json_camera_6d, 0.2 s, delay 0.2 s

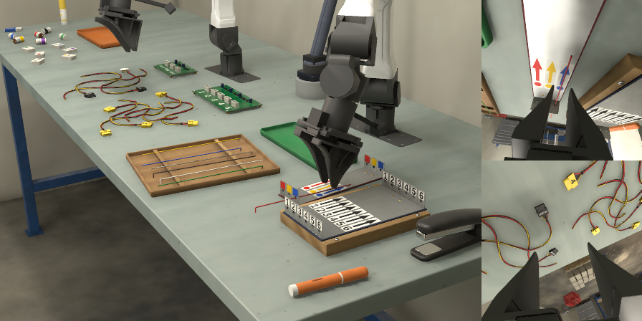R -284 -295 1939, -13 99 5, 35 10 -93, 75. L 164 34 1353, -34 93 13, 55 31 -78, 24. Camera 1406, -3 -92 -38
{"right": {"position": [-0.284, -0.295, 1.939], "rotation": [0.926, 0.102, 0.363, 0.354, 0.097, -0.930], "gripper": 0.075}, "left": {"position": [0.164, 0.034, 1.353], "rotation": [0.764, 0.192, 0.616, 0.547, 0.313, -0.777], "gripper": 0.024}}

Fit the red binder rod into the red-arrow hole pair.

{"right": {"position": [-0.284, -0.295, 1.939], "rotation": [0.926, 0.102, 0.363, 0.353, 0.097, -0.930], "gripper": 0.075}, "left": {"position": [0.132, 0.015, 1.319], "rotation": [0.761, 0.244, 0.601, 0.547, 0.255, -0.797], "gripper": 0.024}}
